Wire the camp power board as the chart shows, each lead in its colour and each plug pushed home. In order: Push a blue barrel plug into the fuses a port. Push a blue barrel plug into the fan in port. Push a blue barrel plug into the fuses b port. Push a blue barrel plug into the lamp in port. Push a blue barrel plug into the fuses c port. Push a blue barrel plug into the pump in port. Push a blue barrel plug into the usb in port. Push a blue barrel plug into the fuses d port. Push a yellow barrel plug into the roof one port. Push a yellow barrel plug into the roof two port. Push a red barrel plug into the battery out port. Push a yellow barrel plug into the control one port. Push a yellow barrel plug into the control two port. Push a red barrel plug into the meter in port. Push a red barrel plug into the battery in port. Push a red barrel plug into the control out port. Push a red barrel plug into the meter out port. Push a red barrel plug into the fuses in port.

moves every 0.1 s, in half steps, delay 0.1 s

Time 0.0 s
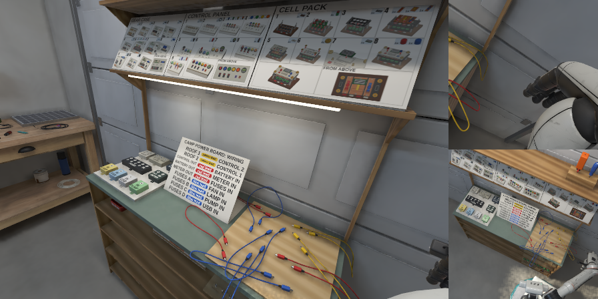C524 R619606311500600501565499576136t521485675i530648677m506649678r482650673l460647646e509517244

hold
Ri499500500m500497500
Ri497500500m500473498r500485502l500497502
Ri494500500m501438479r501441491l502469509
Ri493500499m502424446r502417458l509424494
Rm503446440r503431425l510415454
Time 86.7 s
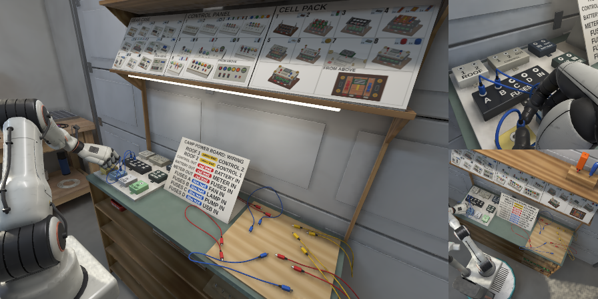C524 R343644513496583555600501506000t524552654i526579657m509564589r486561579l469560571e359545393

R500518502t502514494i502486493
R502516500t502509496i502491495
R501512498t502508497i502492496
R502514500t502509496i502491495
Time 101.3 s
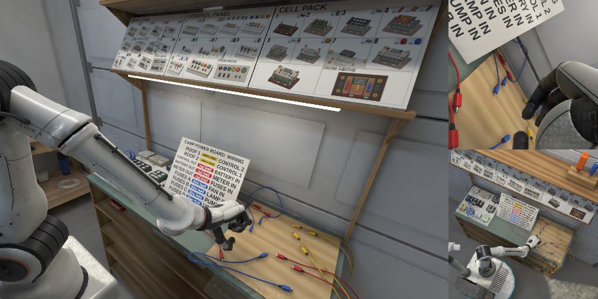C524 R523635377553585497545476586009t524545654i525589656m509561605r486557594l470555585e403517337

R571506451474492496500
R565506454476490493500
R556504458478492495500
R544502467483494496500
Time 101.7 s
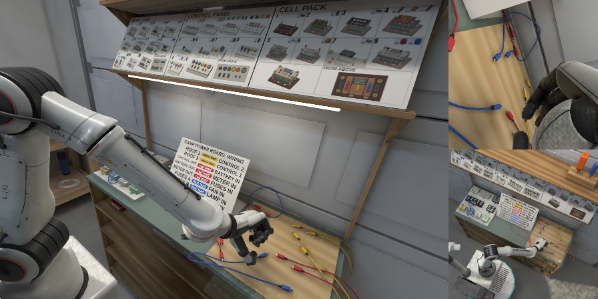C524 R539637365556581484537492592009t524545654i525589656m509561605r486557594l470555585e415519337

R525500482489496496500
hold
hold
hold
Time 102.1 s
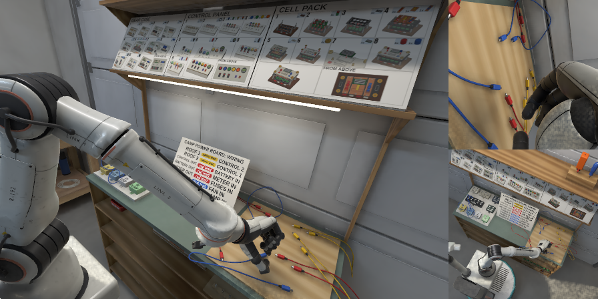C524 R546638360558579479534500594009t524545654i525589656m509561605r486557594l470555585e420520337

hold
hold
R497498503
hold
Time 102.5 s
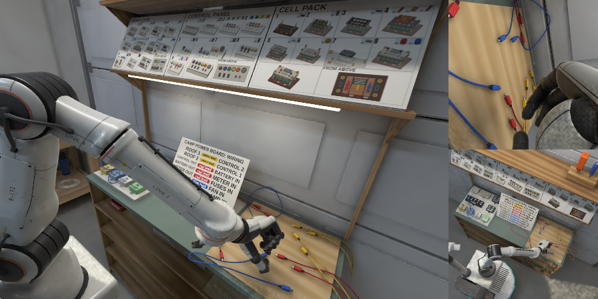C524 R546638360558578479534500594009t524545654i525589656m509561605r486557594l470555585e420520337

hold
hold
R498506509500490498500
R501512520499476494500
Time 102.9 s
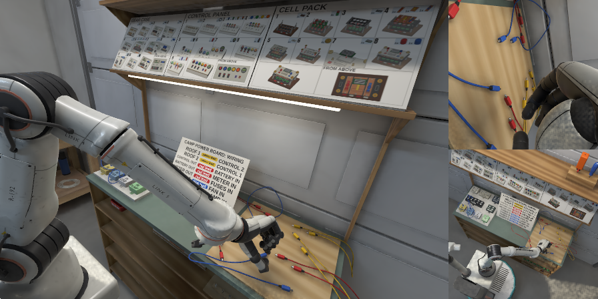C524 R546638361559578480533499594009t524545654i525589656m509561605r486557594l470555585e420520337

R502518528498466492500
R503522532498460490500
R503524532499458486500
R505526532501456485500
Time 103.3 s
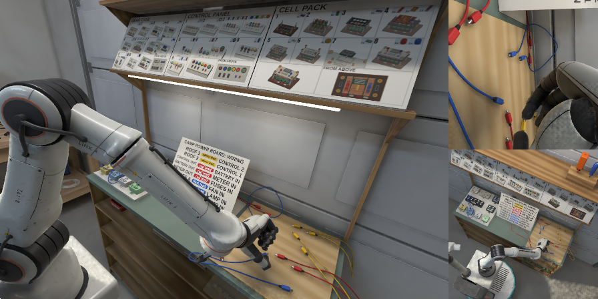C524 R547642368567574495507500600009t524545654i525589656m509561605r486557594l470555585e426523337

R506526534502456483500
R506528534502458483500
R505528530504460483500
R506532525506462482500
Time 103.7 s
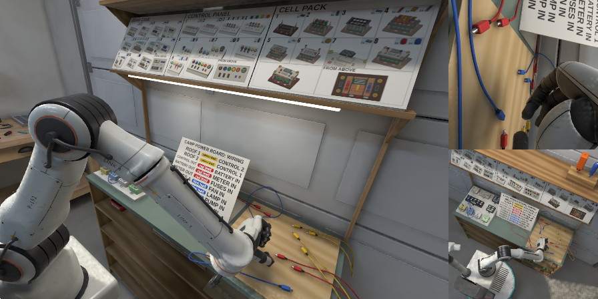C524 R548647377574565518476501597009t524545654i525589656m509561605r486557594l470555585e437528335

R504540518507470486500
R503544512504480493500
R501538506504490499500
R499528504
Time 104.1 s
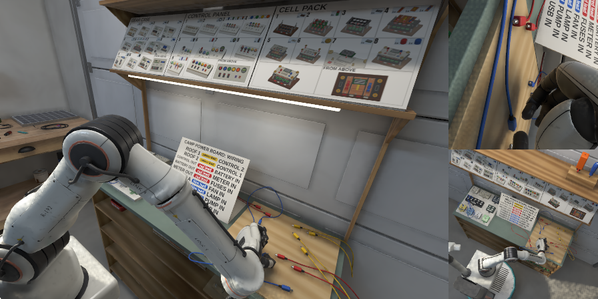C524 R549656381574558535457500590009t524545654i525589656m509561605r486557594l470555585e449537333

R498514500500500502500
hold
hold
Rt501502500i500498500
Rt501504500i500495500
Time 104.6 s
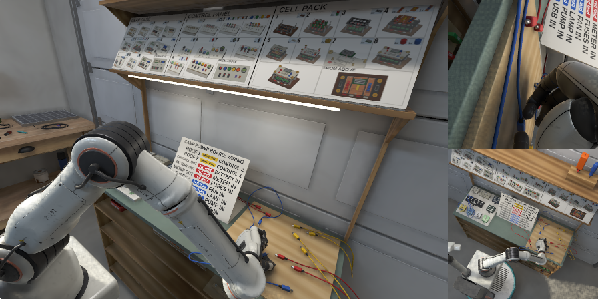C524 R549659381573558536456499590009t524545654i525589656m509561605r486557594l470555585e452539333

hold
Rt501504500i501495500
Ri501495500
Ri500495500
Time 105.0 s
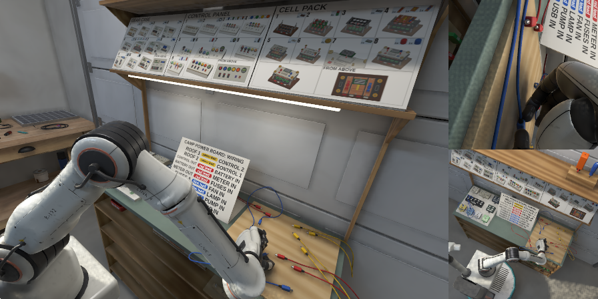C524 R549659381573558536456499590002t524549654i526584657m509561605r486557594l470555585e452539333

Rt500503500i500495500
Rt500503500i500495500
Rt500501499i500498498
Rt501505497i501493496m500500497r500500497l500501497
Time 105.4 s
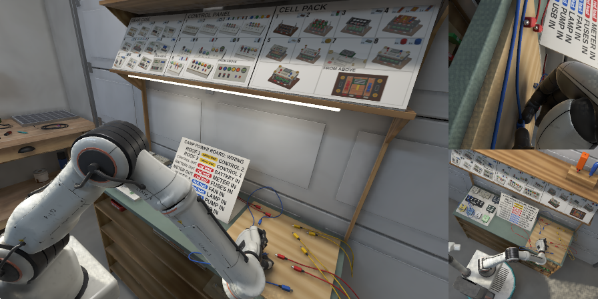C524 R549659382573558536456499590000t524550655i526581657m509561605r486557594l470555585e452539333

Rt502510495i502489494m500499495r500500496l501500496
Rt502511495i502489494r500500496l501501496
Rt502512495i502489495m500500495r500500496l501501496
Rm500500495r500500496
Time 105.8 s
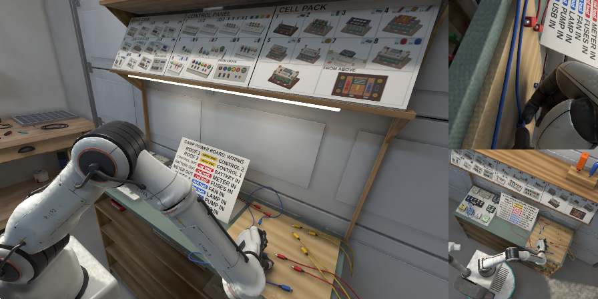C524 R549659382573558536456499590000t524551654i526579656m509561601r486557589l470556580e452539333

Rm500500495r500501496l501501497
Rm500500496r500501496l500501497
Rm500500496r500501496l500501497
R498496500500500498500t502513494i502487494m500501496r500501496l500501497
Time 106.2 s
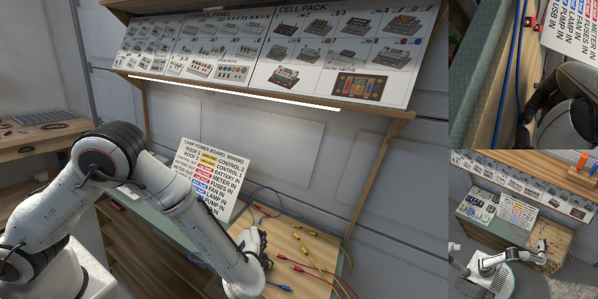C524 R549659382573558536456499590000t524551654i526579656m510561594r486558584l470558576e452539333

R498476500499500496500t502514493i503486493l500501497
R500448500500500492500t502513494i502488494m500502498r499501497
R500420498500500490500t502511495i502490495m500502498r499502498l500501498
R499402496502500489500t502507497i501494497m500502498
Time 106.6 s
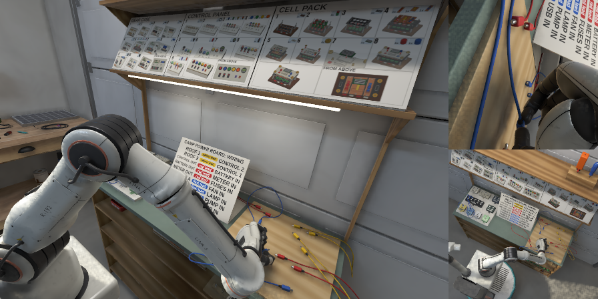C524 R550651381575555536457501590000t524551654i526579657m510563590r486559580l469559573e449536333

R503388493502498489500r500502499
R504382489502498491500t502509496i502492496
R505382487504498491500t502510495i502490495
R507380486504498489500t502512495i502489494
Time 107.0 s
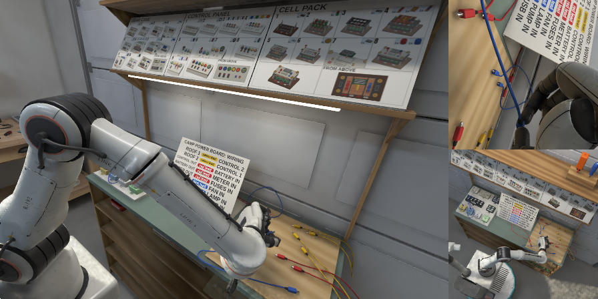C524 R550626380579549537456503590000t524551654i527579657m509564589r486561579l469560572e436528333

R510382483502498489500t502513494i502488493
R510382483500498490500t502515493i502486492
R512382483500498490500
R510384483499500488500t503516493i502485492
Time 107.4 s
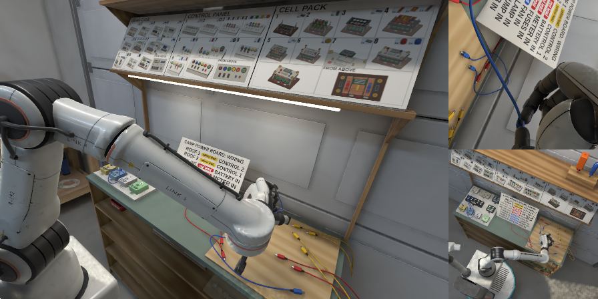C524 R552600376582543538455506589000t524551654i527579657m509564589r486561579l469560572e425522333

R510382481499500488500t503516493
R510382483497498488500
R511382485497498486500
R511386485497498486500
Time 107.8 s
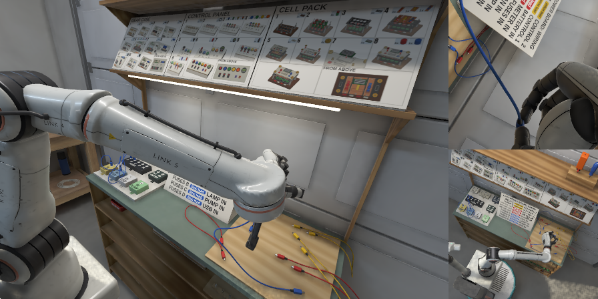C524 R555574372585536539455511589000t524552654i528579657m509564589r486561579l469560572e418520333

R511386485495500489500
R511384487495500489500
R510384491495498487500t502513494i500487493
R507388494492498485500t503511495i500488494
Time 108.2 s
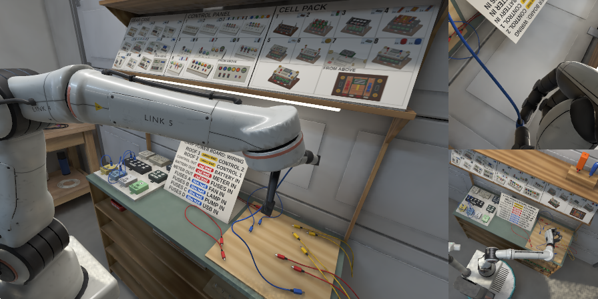C524 R558548369587530538455518588000t524552654i528579657m509564589r486561579l469560572e415519332

R500390500492498485500t503513494i501487493
R488390511493498487500t503512494i502488493
R464400529494496491500t503513494i502487493
R439418547495494495500i502488494
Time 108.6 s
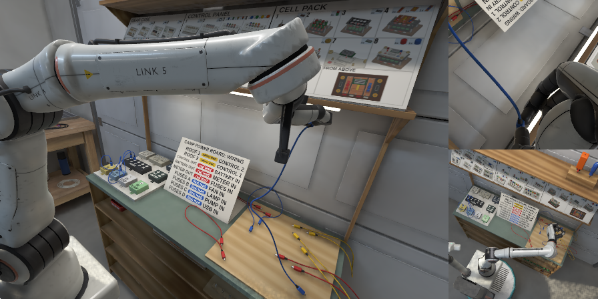C524 R556524370589524539456527585000t524551655i526579657m509564589r486561579l469560572e416519332

R422440561496492501500t502511495i502490495
R413462569495488505500t502507497i501493497
R410478572494486508500t502508496i501492496
R408486573494486512500t502510495i502491495
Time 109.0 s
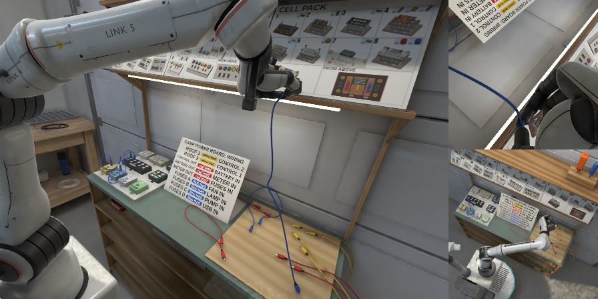C524 R539513384586527543450530581000t525551655i526579657m510564589r486561579l469560572e406517335

R406490573495486513500t502512494i502489494
R404494572495486513500t502513494i502488494
R403498568497486513500t503515493i503487493
R402504564498488517500t503516492i503485491
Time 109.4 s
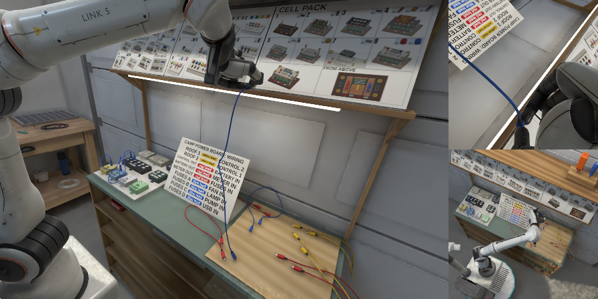C524 R518511400579536549440529575000t525551655i526579657m510564589r486561579l469560572e395516336

R401512560498488519500
R402518557499488521500
R411522551499490521500i503485492
R426524542501494520500
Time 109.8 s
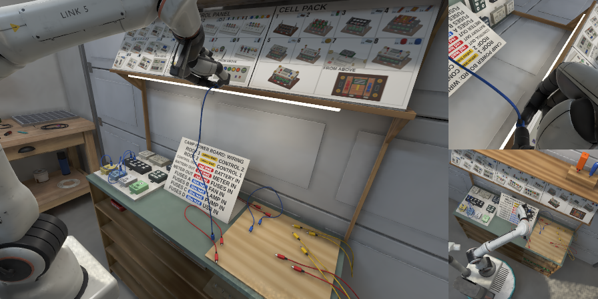C524 R496515413570547554432522570000t525551655i526579657m510564589r486561579l469560572e385516334

R456516524501496514500
hold
hold
R502502500t502512494i502489494
